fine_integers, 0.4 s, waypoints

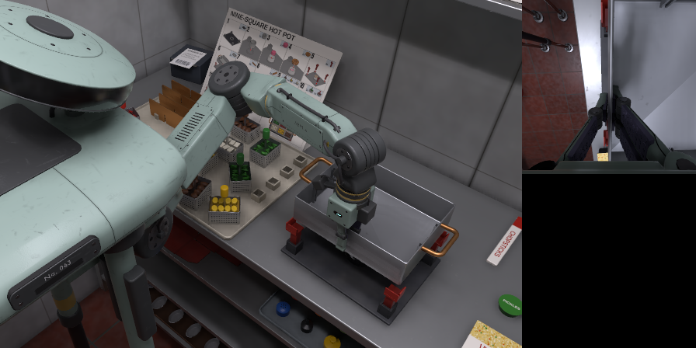R 501 -315 146, 5 -1 -100, 100 -3 6, 3. Base. Camera -165 -602 945, 59 45 -66, 64 -77 4
50142,-31534,14595,22198,21577,502,282,0,0,0

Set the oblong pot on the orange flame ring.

50074,-31642,14413,22180,21560,666,0,-6,-5,0
